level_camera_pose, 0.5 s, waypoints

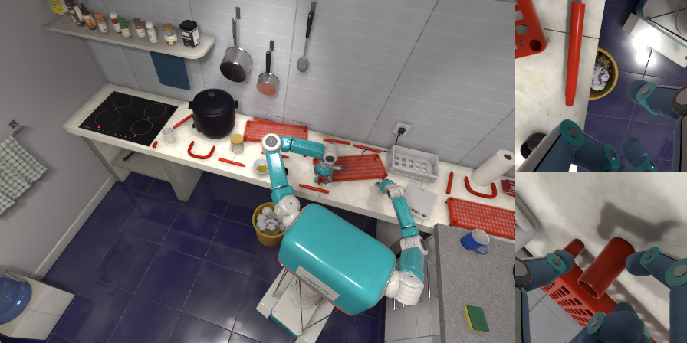R 779 1361 874, 15 69 71, -99 14 8, 45, tips 0 -35 124, 33 0 123, 0 24 123, 17 0 79. L 361 1208 808, -1 100 -1, 60 0 -80, 56, tips 0 35 123, -17 0 79, 0 -35 123, -33 0 123. Base. Camera 1408, 1 82 58, 100 -1 0
R695840469515569571401514508045t500500500i500500500m500500500r500500500 L590802452499600499560500420056t500500500i500500500m500500500r500500500 B500500500

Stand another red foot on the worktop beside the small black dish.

R695818467515569571401514508055t500501500i501500501m500510500r500500501 Lt500501500r500500501
